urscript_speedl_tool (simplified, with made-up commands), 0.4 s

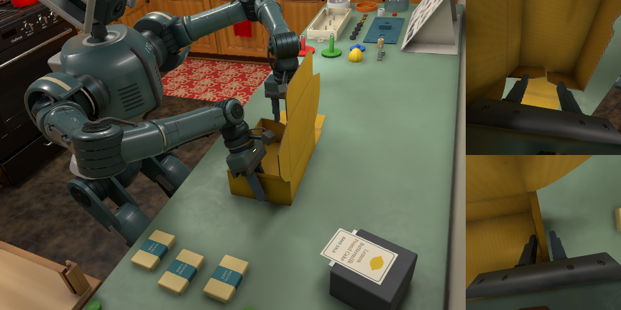R -7 644 687, 30 90 -32, -37 -20 -91, 26. L 81 590 908, 1 100 -2, -91 1 41, 57. Base. Camera 675, -8 61 79, 99 12 0

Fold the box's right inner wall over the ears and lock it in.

right: speedl(in_tool([-0.001, 0.002, -0.003, 0.00, 0.00, 0.00]), a=5)
right: rq_move(216)
left: speedl(in_tool([0.000, 0.000, 0.000, 0.00, 0.00, 0.00]), a=5)
left: rq_move(122)
set_base([0.000, 0.000, 0.000])
